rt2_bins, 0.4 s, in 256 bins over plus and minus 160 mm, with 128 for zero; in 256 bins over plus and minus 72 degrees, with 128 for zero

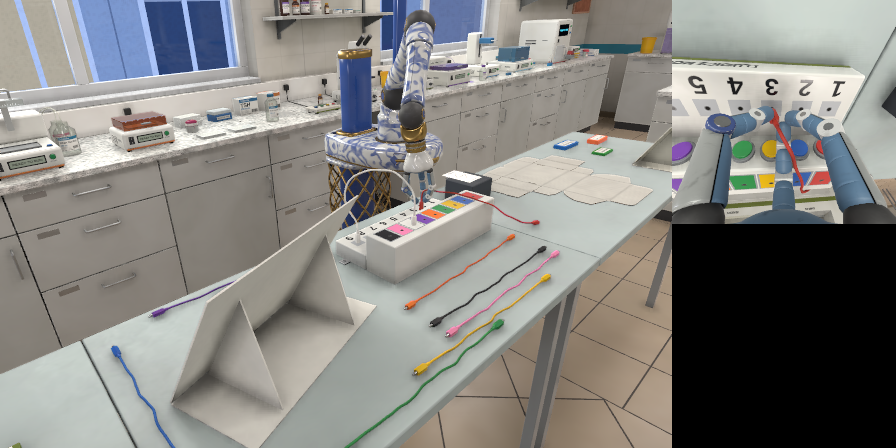R 438 -293 90, 14 8 -99, 43 89 14, 11, tips 0 -22 146, 8 5 147, -8 4 147. Base. Camera 1213 -1289 593, -70 58 -42, 66 75 -4

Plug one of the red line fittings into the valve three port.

0 136 119 128 133 133 129 236 128 129 129 128 128 128 128 128 128 128 128 128
